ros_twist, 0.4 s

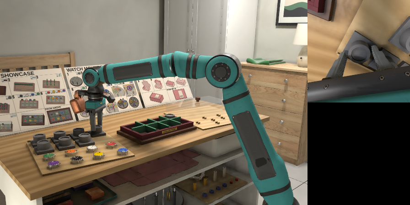R 856 61 49, 0 0 -100, -18 98 0, 59. Base. Camera 47 1175 485, 42 -88 -23, -90 -43 1

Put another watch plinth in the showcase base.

twist: {linear: {x: 0.000, y: 0.000, z: 0.000}, angular: {x: 0.00, y: 0.00, z: 0.00}}
gripper: {position: 0.044}
cmd_vel: {linear: {x: 0.000, y: 0.000}, angular: {z: 0.000}}
